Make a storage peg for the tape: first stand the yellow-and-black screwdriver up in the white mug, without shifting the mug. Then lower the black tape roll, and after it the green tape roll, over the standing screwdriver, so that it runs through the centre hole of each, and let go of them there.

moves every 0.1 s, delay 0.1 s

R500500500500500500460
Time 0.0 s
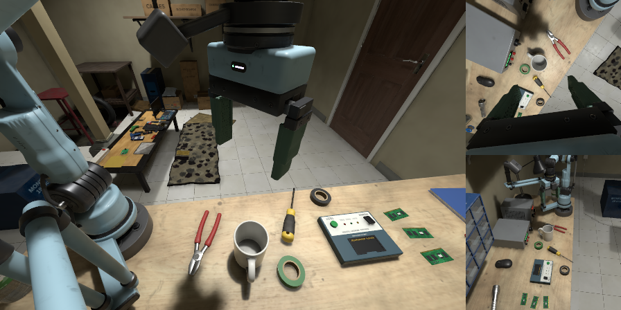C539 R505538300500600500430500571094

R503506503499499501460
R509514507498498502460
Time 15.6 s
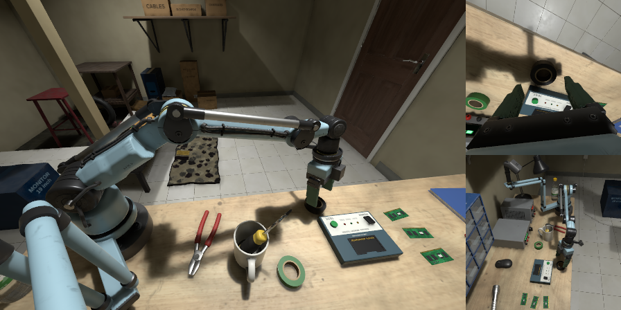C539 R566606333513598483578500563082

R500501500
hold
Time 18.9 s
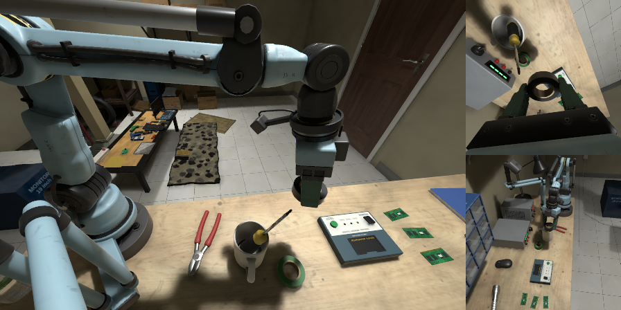C539 R534564303520598495526500596059

R484504483499493500500
R492506491500496500500
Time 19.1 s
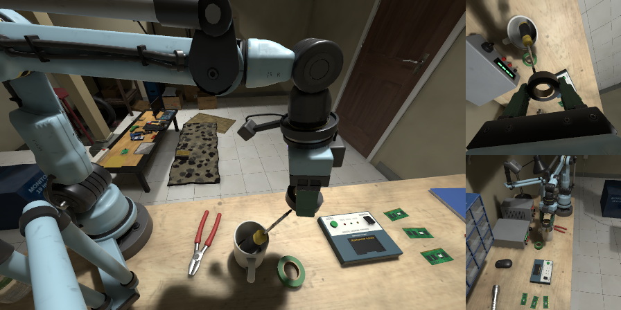C539 R530565300521598495521500598059

hold
hold
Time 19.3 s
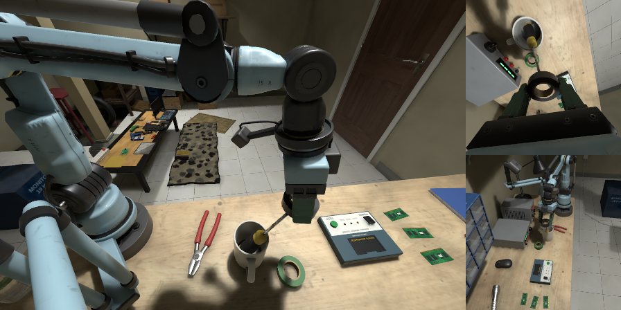C539 R530566299521598496520500598059

R500500500
hold
R498504500
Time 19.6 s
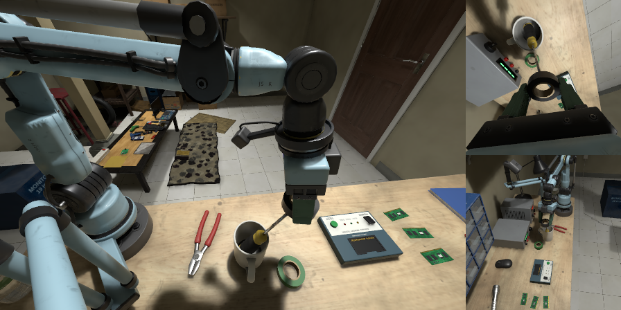C539 R530566299521598496520500598059

R495511500
R490519500
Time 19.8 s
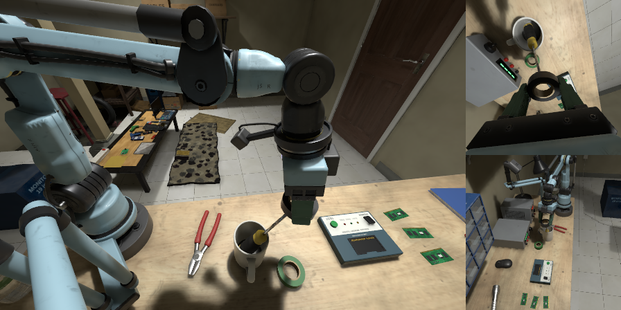C539 R529568299521598496520500598059

R486526499
R483532499
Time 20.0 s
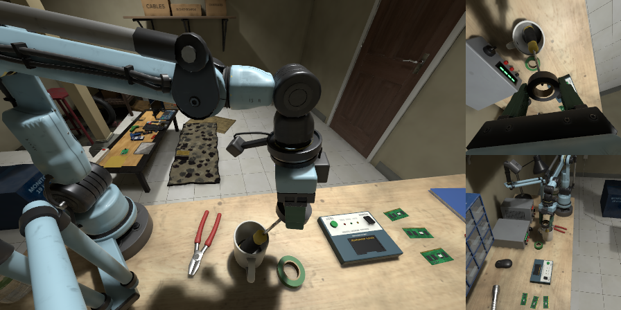C539 R526573299521598496520500598059

R481535499500500501500
R481533499
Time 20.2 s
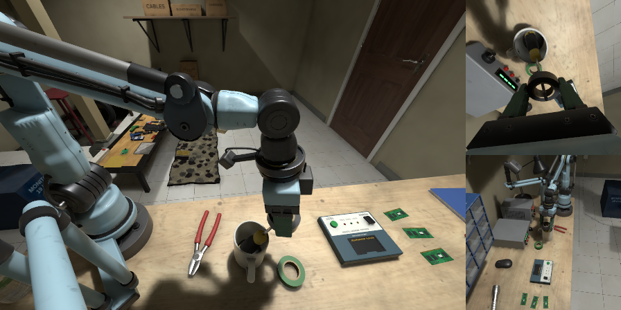C539 R522580299521598496520500598059

R483530498
R486524499
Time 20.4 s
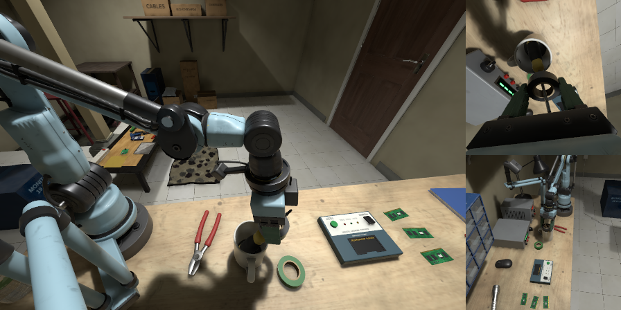C539 R519587298521598496520500598059

R491516499
R494510499500500500523
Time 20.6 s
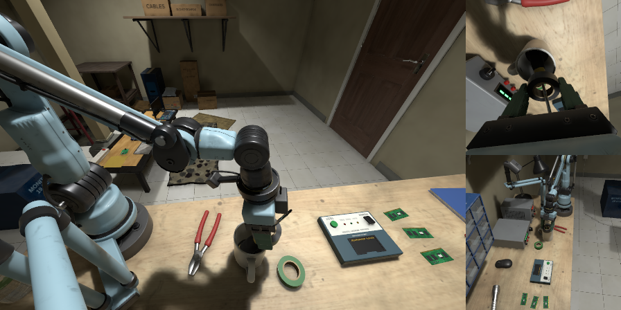C539 R516591298520598496520500598059

hold
hold
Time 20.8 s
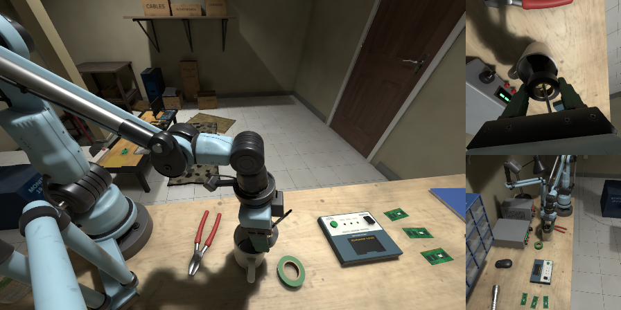C539 R516592298521598496520500598064

hold
hold
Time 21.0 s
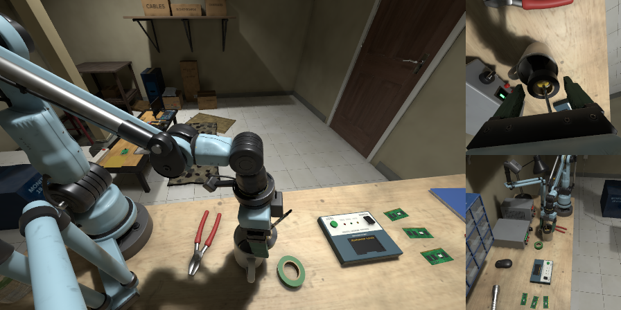C539 R516592298521598496520500598082

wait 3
R504493499500504501500
R509486498501508503500
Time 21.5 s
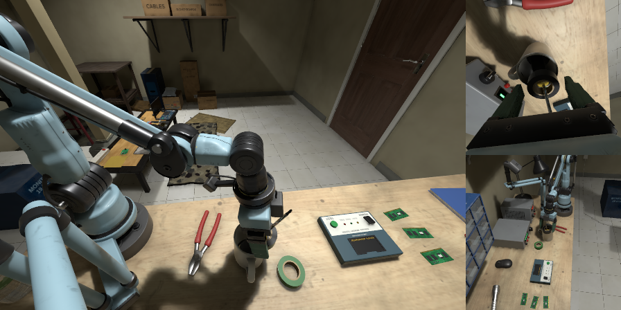C539 R516591298520598496520500598082

R516486496501512504500
R521490494502516505500
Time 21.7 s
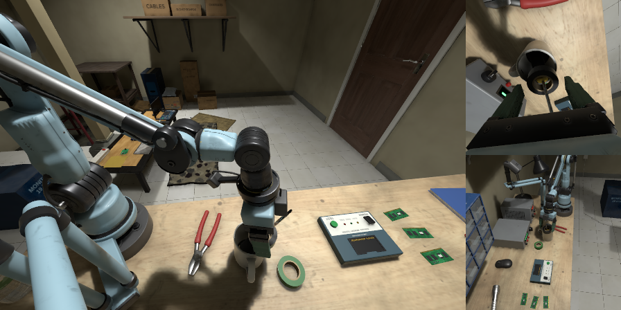C539 R518588297518598495527500596082

R524493492502518506500
R524496491503519506500
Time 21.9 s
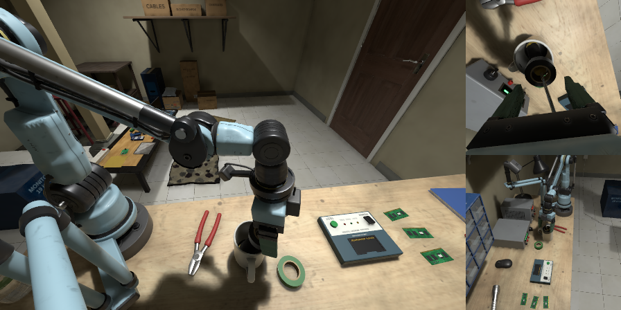C539 R522587296515599495535500594082

R522500490503520505500
R521503489503520505500
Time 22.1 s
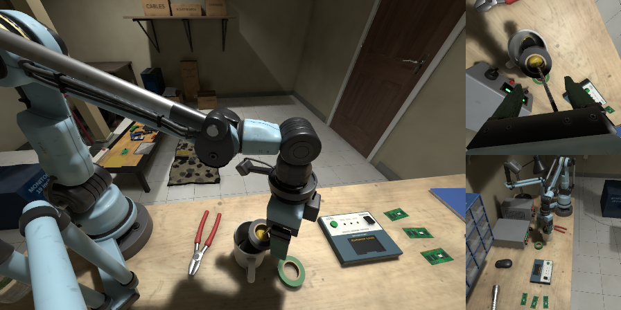C539 R528586294508600495551500586082

R519506488503519504500
R518509488504519504500
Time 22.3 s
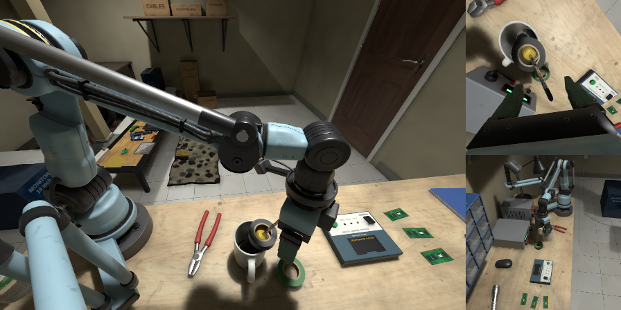C539 R532586292504600497563500578082

R515513489504520504500
R514517490504520503500
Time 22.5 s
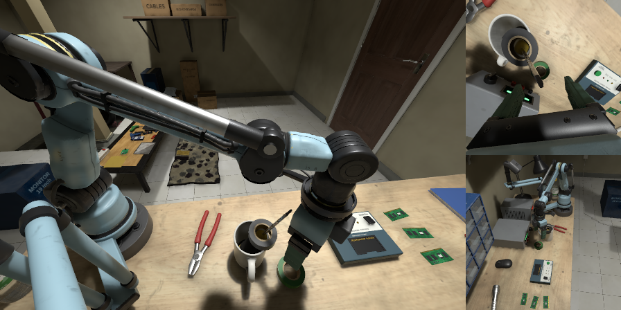C539 R536589289501600499573500568082

R510519491504520502500
R507520493504520502500
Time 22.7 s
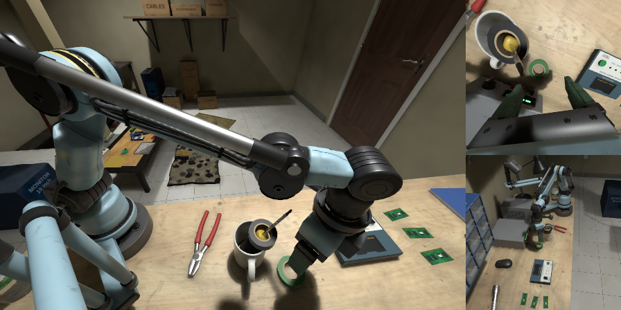C539 R538592287499600502582500557082

R501519495504520502500
R495518498504519502500
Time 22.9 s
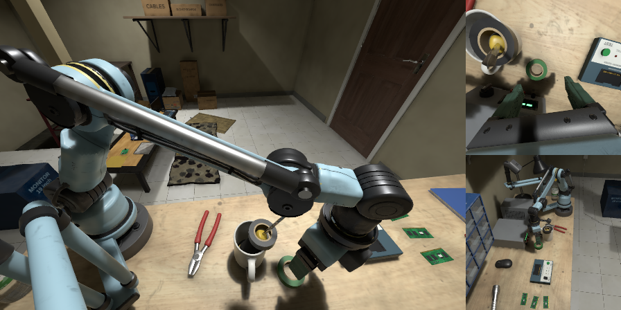C539 R539596286497600505590500544082

R490515501505519502500
R487514503504517501500
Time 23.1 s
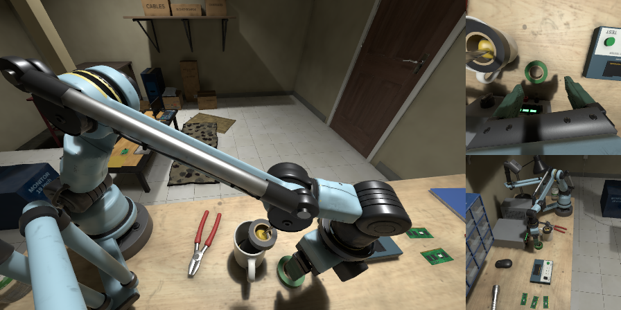C539 R538600285497600509595500531082

R487515503503513501500
R490515503502509500500
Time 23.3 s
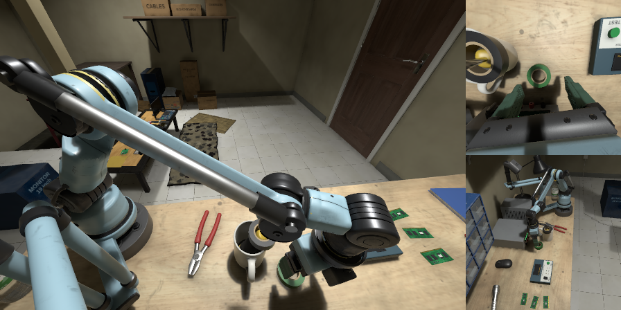C539 R535603286498599512598500520082

R495509502501505500500
R498503501
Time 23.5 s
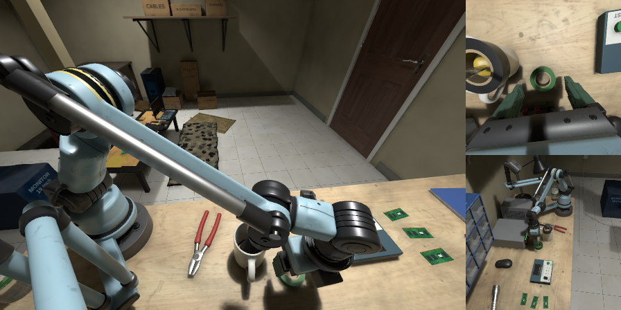C539 R533606287498599513599500514082

hold
R500500500
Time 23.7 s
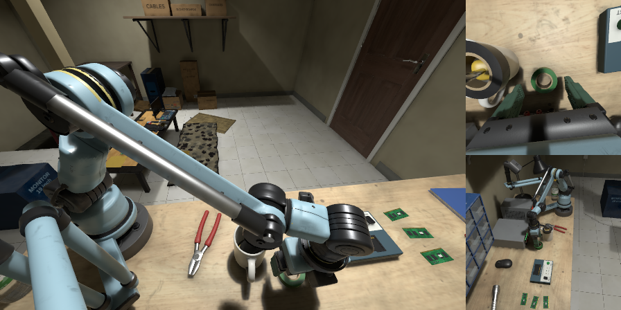C539 R533606287498599513599500514082

hold
R500505500
R501513500
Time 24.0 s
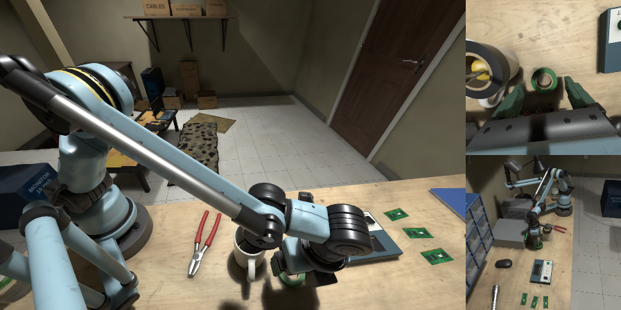C539 R533607287498599513599500514082

R501519501
R500521501
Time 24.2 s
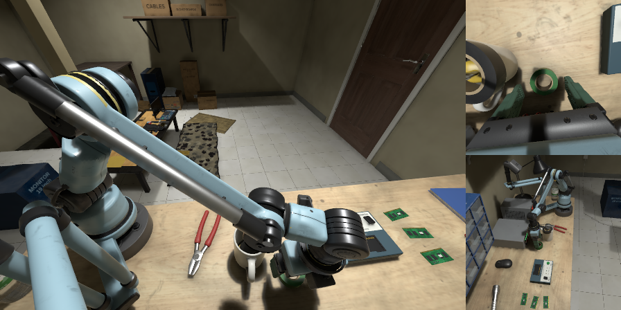C539 R533611287498599513599500514082

R500520500500500500460
R500516500500500500460
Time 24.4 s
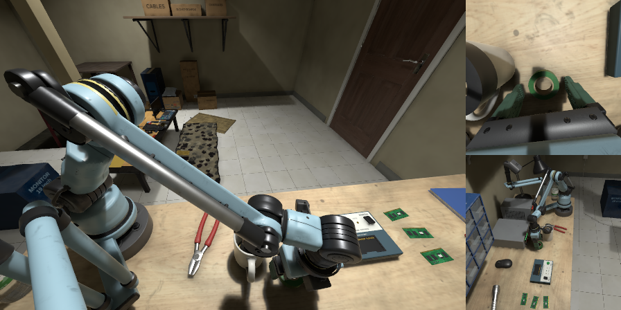C539 R533615287498599513599500514082

R500509500500500500460
R500504500500500500460
